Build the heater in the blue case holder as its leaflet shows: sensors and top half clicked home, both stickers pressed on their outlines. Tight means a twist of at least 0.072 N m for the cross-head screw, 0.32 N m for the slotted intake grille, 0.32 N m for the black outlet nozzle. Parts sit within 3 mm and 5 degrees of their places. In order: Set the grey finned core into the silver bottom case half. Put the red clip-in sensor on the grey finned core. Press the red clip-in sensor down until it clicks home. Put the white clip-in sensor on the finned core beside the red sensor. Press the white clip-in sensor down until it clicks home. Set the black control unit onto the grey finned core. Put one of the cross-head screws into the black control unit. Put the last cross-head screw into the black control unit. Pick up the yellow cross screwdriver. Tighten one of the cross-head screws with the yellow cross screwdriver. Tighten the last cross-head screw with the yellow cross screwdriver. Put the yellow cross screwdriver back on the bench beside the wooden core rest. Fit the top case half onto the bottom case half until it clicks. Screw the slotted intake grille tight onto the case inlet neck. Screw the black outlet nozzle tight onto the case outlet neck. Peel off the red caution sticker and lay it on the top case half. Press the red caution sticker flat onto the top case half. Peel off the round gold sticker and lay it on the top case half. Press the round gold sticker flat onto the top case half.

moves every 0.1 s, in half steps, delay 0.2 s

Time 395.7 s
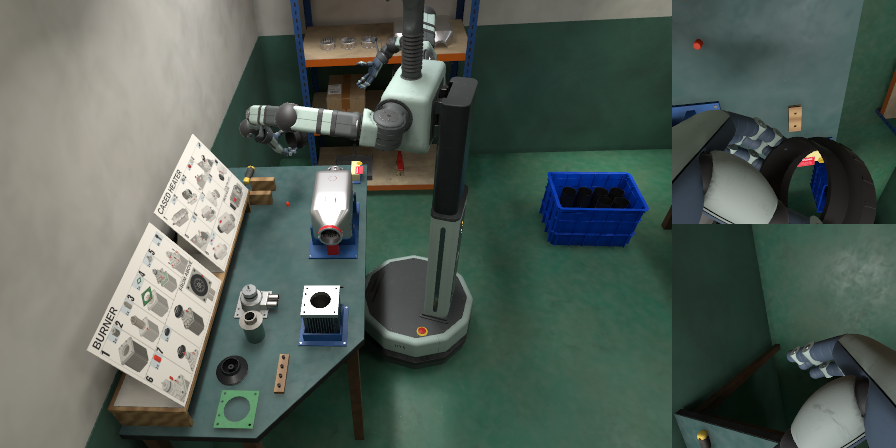C543 R508763772406506465502599512081t513481599i518594602m503599600r489599597e575690733 L437758645569509572488404524069t513502605i518422605m503420605r490424602e450697573

R505504503490512500500i500503497 L506466472485458458500
Ri500503497 L507466474485458458500
Ri500503497 L507466477486458460500t501479501m500506500
Ri501503497 L507466477487460462500
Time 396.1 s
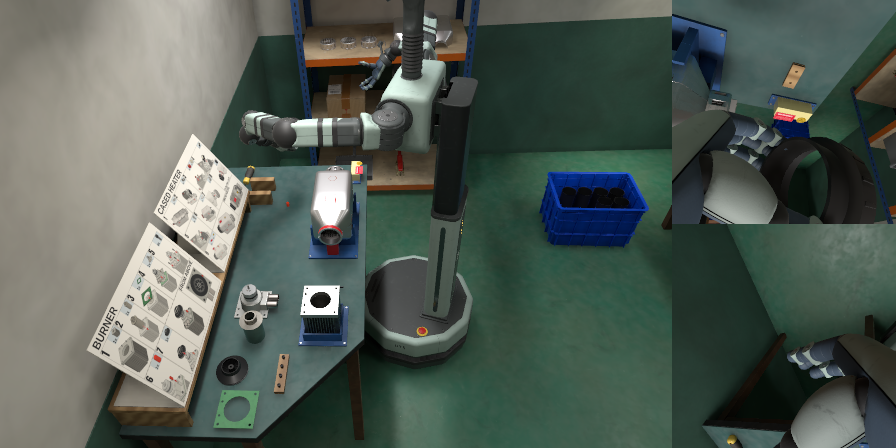C543 R510765775403503476503600500081t513481599i517595602m503599600r489599597e576693733 L437751641543500590451416523069t513502605i518422605m503420605r490424602e449703556

Ri501503497 L507470479488464466500
Ri500503497 L503478485491476476500
Ri500503497 L502488493497490490500
Ri500503497
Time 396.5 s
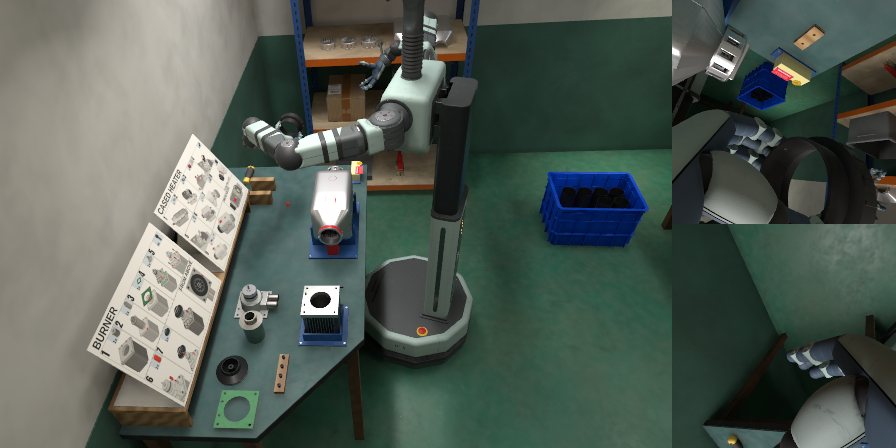C543 R510764774403503476503600500081t513481599i518594602m503599600r489599597e576693733 L437745637518501598428433514069t513502605i518422605m503420605r490424602e451710543

Ri500503497 L502500499
Ri500503497
Ri500503497
Ri500503497
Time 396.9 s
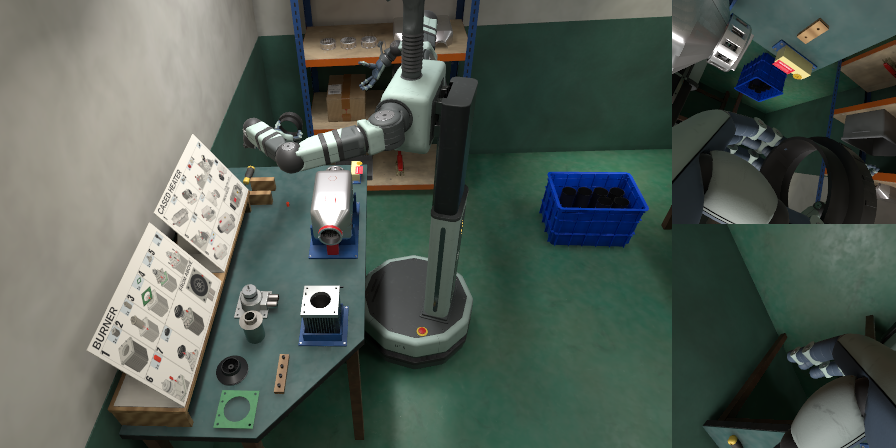C543 R510765775403503476503600500081t513481599i517595602m503599600r489599597e576693733 L437745637517501598427433513069t513502605i518422605m503420605r490424602e452710543

R501494494i501503497 L503498495
Ri501503497
Ri500503497 L503500498
Ri500503497
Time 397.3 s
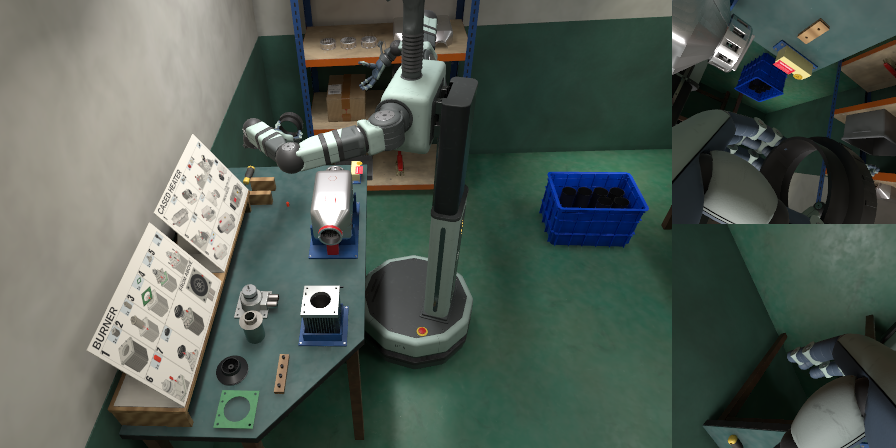C543 R509764774403503476503600500081t513481599i518594602m503599600r489599597e576692733 L437744637517501598427433513069t513502605i518422605m503420605r490424602e452710542

Ri500503497
Ri500503497
Ri500503497 B497504501
Ri500503497 B492510502
Ri500503497 B486518504
